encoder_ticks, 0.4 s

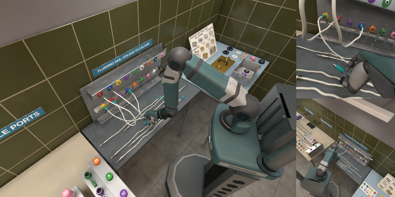R joints 12 60 128 -49 41, 502 -56 46, 26 35 -90, 73 -68 -5, 0, tips 18 38 106, 19 53 108, 6 45 63. Torso joints 790. Base. Camera 335 516 983, 18 -63 -75, -96 -28 1
2180,2734,3500,1486,2510,0,18,38,106,19,53,108,6,45,63,790,0,0,2048

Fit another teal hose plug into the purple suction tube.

2249,2648,3552,1554,2648,0,22,63,87,25,30,89,6,44,63,790,0,0,2048
